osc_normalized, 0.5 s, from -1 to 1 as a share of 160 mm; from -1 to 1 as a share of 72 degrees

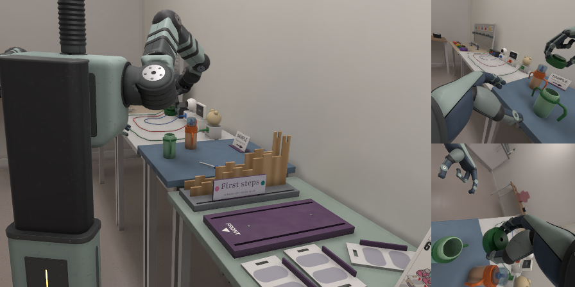R 605 -162 198, 26 2 -96, 54 82 17, 47, tips 13 8 105, 20 68 105, 5 68 105, -8 36 47. L 530 3 114, 21 -87 -45, -98 -20 -7, 67, tips 12 1 104, 20 -79 106, 5 -79 105, -9 -34 56. Base. Camera -948 -432 516, 96 5 -28, 7 -100 5

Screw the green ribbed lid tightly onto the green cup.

[-0.174, -0.017, -0.247, -0.042, 0.149, 0.207, 0.19, 0.000, 0.000, 0.000, 0.000, 0.000, 0.000, 0.000, 0.000, 0.000, 0.000, 0.000, 0.000, 0.036, -0.478, -0.202, -0.085, 0.023, 0.125, -0.68, 0.000, 0.000, 0.000, 0.000, 0.000, 0.000, 0.000, 0.000, 0.000, 0.000, 0.000, 0.000, 0.000, 0.000, 0.000]
